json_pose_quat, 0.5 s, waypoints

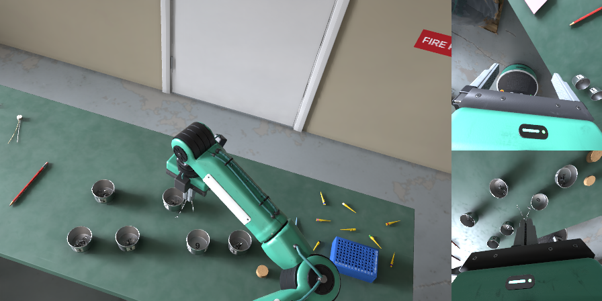R 476 -539 217, 1 1 -100, -87 -49 -1, 2. L 664 7 193, 0 0 -100, 2 -100 0, 110. Camera -33 -263 1138, 51 -36 -78, -47 -88 10
{"right": {"position": [0.476, -0.539, 0.217], "rotation": [0.006, -0.862, 0.506, -0.004], "gripper": 0.002}, "left": {"position": [0.664, 0.007, 0.193], "rotation": [0.002, 1.000, 0.010, 0.001], "gripper": 0.110}}

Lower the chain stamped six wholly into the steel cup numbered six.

{"right": {"position": [0.438, -0.564, 0.217], "rotation": [0.003, -0.862, 0.507, -0.005], "gripper": 0.000}, "left": {"position": [0.664, 0.007, 0.192]}}
